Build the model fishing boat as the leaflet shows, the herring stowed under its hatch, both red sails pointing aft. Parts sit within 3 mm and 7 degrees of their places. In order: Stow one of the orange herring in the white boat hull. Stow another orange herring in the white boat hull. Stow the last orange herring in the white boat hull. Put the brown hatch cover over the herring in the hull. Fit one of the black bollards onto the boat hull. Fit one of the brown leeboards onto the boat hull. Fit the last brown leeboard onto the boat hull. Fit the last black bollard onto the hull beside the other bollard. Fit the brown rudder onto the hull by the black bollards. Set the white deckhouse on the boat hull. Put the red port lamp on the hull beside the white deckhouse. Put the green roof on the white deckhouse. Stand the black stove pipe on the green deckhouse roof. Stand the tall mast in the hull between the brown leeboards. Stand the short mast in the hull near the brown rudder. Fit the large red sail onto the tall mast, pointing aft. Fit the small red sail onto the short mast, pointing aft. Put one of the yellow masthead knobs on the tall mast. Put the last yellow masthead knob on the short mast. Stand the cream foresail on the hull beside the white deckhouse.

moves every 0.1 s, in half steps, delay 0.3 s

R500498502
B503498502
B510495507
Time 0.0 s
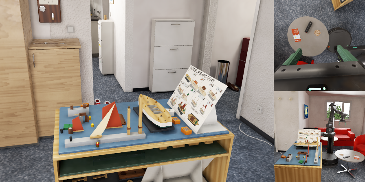C521 R694597472500600500512500599110e756504532

B520490514
B529484521
B538479527
R498500504 B545476532
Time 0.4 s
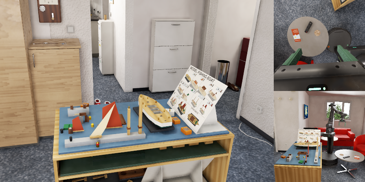C521 R693597472500600500511500599110e754504533

B550474536
B554472538
B557471540
B558471541
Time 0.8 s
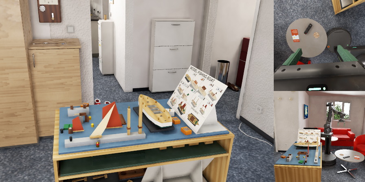C521 R685597476500600500504500600110e741504541

B557472540
B553473538
B548475534
B542478530
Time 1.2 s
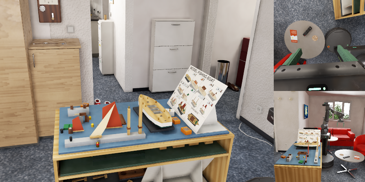C521 R671597479500600500491500600110e719504550

B535481525
B526486519
B517491512
hold
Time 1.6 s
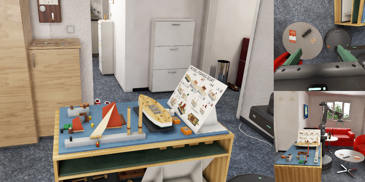C521 R659597480500600500481500598110e699504556

B501496501
B499490500
B500481500
B500472499
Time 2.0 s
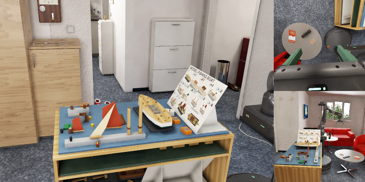C521 R654597480500600500477500597110e691504558

B500465500
B500459500
B500453500
B500447500
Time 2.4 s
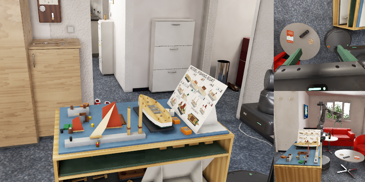C521 R652597490500600500477500597110e689504566

B500442500
B500438499
B500434499
B500432500
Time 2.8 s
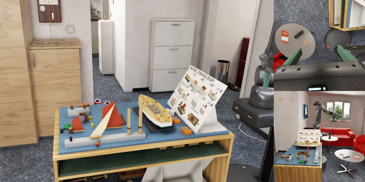C521 R647597511500600500477500597110e684504586

B500431500
B500431500
B500432500
B500434500
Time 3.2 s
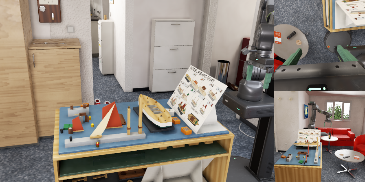C521 R640597540500600500477500597110e677504614

B500436500
B500440500
B500444500
B500449499
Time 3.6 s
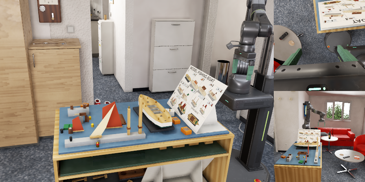C521 R634597566500600500477500597110e670504644

B500456499
B500463500
B500469500
B500476500
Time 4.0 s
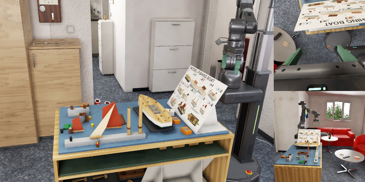C521 R627597593500600500477500597110e664504669

B500485500
B500493500
B500497502
B500496508
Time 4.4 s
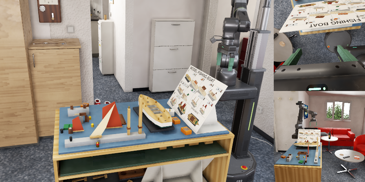C521 R624597606500600500477500597110e661504682

B500493514
B500489521
B500484527
B501481534
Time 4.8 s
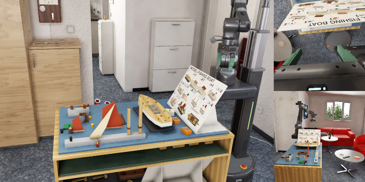C521 R625597606500600500476500597110e661504685

B501478540
B501475546
B501472551
B502469556
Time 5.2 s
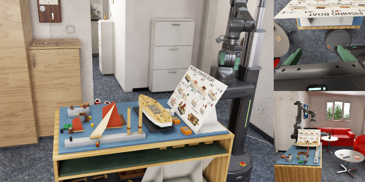C521 R633597609500600500466500594110e661504689

B502466561
B502464565
B502462569
B503460572
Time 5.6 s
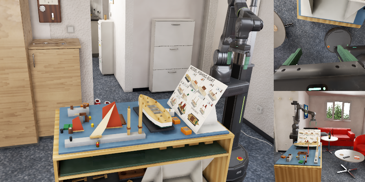C521 R647597615500600500451500587110e662504698

B503458575
B503457578
B503456580
B504455582
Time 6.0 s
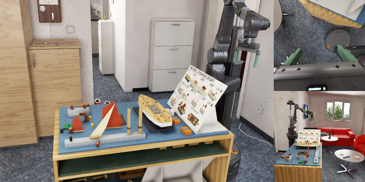C521 R664597626500600500434500575110e660504710

B504455582
B503455582
B503455582
B503455581
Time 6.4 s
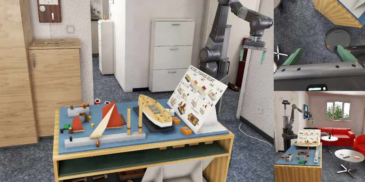C521 R679597643500600500417500556110e654504723

B503456580
B503457578
B503459575
B503460572
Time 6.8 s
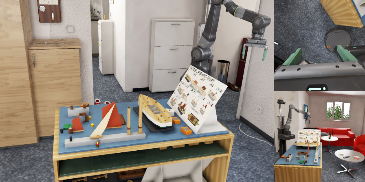C521 R690597663500600500406500533110e645504735

B503462569
B502464565
B502467561
B502469556
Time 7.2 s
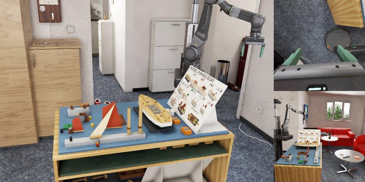C521 R694597681500600500401500513110e635504743

B501472551
B501475545
B501478539
B501482533
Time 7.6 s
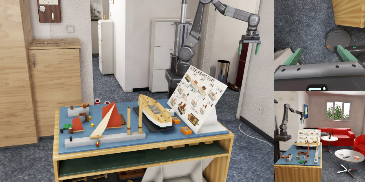C521 R695597700500600500400500492110e625504748

B500485527
B500489521
B500492514
B500496507
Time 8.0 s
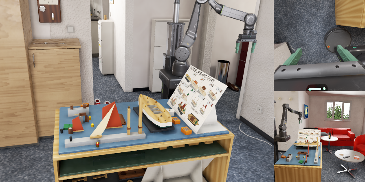C521 R694597710500600500402500481110e618504750

B500497502
B500492500
B501483500
B501474500
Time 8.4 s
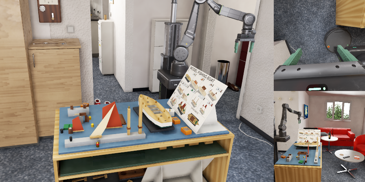C521 R693597714500600500403500477110e616504751

B501465499
B501458499
B501451500
B501445500
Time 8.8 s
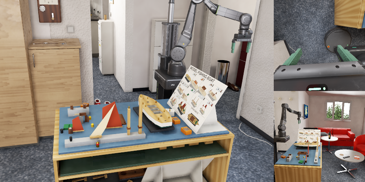C521 R687597712500600500403500477110e608504749

B502440499
B502437499
B502434500
B501433500
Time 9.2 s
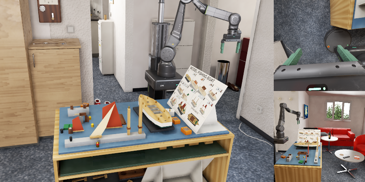C521 R663597705500600500403500477110e588504743

B501432499
B502433499
B502436500
B502439500
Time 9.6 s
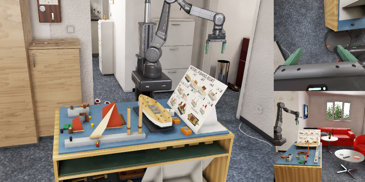C521 R634597698500600500403500477110e560504736

B501444500
B501449499
B501456499
B501463500
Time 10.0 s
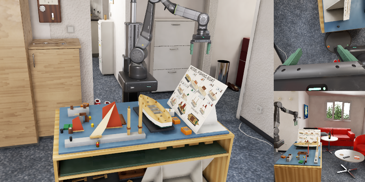C521 R606597690500600500403500477110e532504728

B501471500
B501479500
B500488500
hold
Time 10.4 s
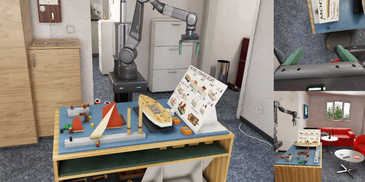C521 R588597686500600500403500478110e512504723

hold
hold
hold
hold
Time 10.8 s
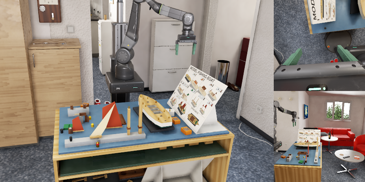C521 R584597685500600500403500478110e506504722

B501498501
B506489505
B511479509
B512476509
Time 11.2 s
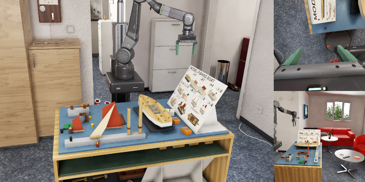C521 R584597685500600500403500478110e506504722

B508484506
hold
hold
hold
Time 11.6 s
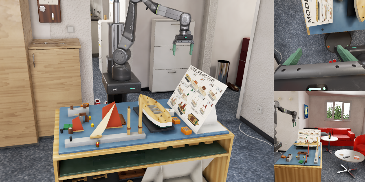C521 R577597680500600500403500475110e500504717

hold
hold
hold
hold
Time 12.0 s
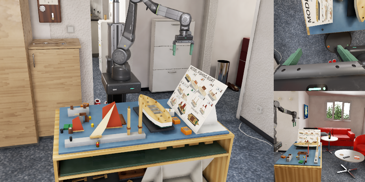C521 R578597681500600500403500475110e500504716

R496488499500500500460
R488478497500500500460
R467482491500502500460
R442494485500506500500
R417508476500508500460
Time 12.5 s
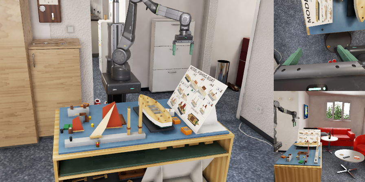C521 R578596681500600500403500475110e499504716

R398520471500508500471
R390528469500510500500
R386532468500510500500
R385536465500510500500
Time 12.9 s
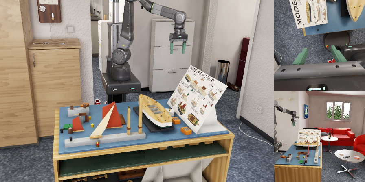C521 R566595677500600500402500479064e490502717

R385538465499510502500
R387540466499510502500
R389542466498510501500
R389542466498510501500
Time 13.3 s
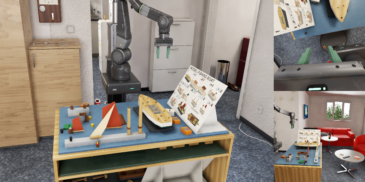C521 R542602670501600501401501486053e477501721

R389542466499510502500
R389544466499510502500
R389546466499510502500
R389546466498510501500
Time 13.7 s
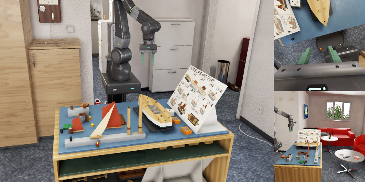C521 R520610664501600500400501493053e471501725

R389546464498510501500
R389548466499510502500
R389550466499510504500
R391550465499510504500
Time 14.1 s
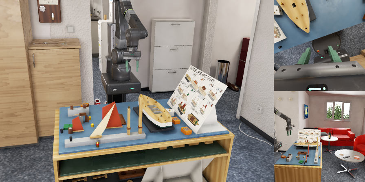C521 R492622656501600500400501502053e474501722

R391550465499510502500
R391552467499510502500
R391554467499510504500
R393554467499508504500
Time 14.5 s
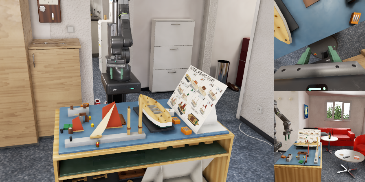C521 R468633649501600500400501510053e476502706

R395556468499508502500
R399558469499508502500
R408556471499508502500
R429552479499506502500
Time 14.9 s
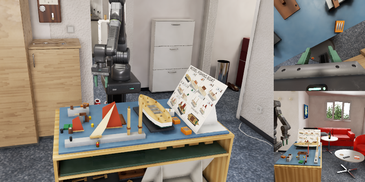C521 R444644642501600500401501517053e467508685

R448548484499504502500
R472540490
R491528495499502502500
R500514500
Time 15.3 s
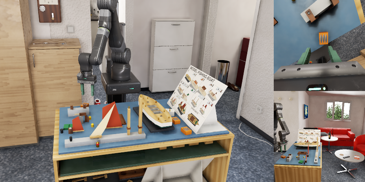C521 R424657636501600500403501523053e454517669

hold
hold
hold
hold
